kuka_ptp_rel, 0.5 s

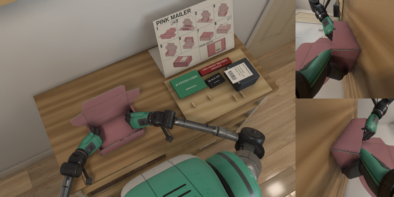R joints 30 48 -45 118 39 -42 -51, 502 -92 819, 72 -6 -69, 3 100 -5, 5, tips 11 36 123, 20 56 124, 4 56 124, -13 56 121, -27 57 109. L joints 13 45 -26 118 57 -34 -69, 500 115 825, 73 -7 -68, -5 99 -16, 4, tips 11 -37 123, 21 -55 123, 5 -57 124, -13 -59 122, -28 -61 110. Torso joints 228. Base. Camera 38 92 2004, 39 -21 -90, -46 -89 1

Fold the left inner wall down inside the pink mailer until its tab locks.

R: PTP_REL {A1 -0.11, A2 0.17, A3 0.05, A4 0.12, A5 0.00, A6 0.11, A7 0.02}
R: GRIP(0.0)
R: SET_little({little_x 0.1, little_y -0.9, little_z 0.0})
L: PTP_REL {A1 0.11, A2 -0.06, A3 0.20, A4 0.74, A5 -1.83, A6 -1.25, A7 1.31}
L: GRIP(0.0)
L: SET_thumb({thumb_x -0.5, thumb_y 3.2, thumb_z 2.2})
L: SET_index({index_x 0.4, index_y -1.6, index_z 1.8})
L: SET_middle({middle_x 0.6, middle_y -1.2, middle_z 0.0})
